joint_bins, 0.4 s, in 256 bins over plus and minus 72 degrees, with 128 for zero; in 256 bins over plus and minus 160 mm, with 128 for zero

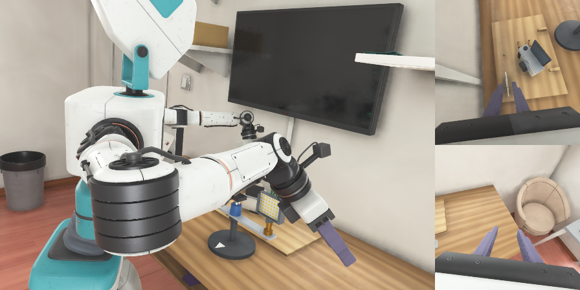R joints 128 76 -122 129 -115 63 59, 507 -319 253, 67 0 -74, 0 -100 0, 54. L joints 63 62 -56 65 -84 80 -59, 558 435 116, 23 -35 -91, -84 -54 0, 26. Torso joints 337. Base. Camera 150 -849 600, 16 95 -26, 99 -14 9

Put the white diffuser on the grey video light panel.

128 128 128 128 128 128 128 108 127 125 127 125 127 125 127 51 128 128 128 128
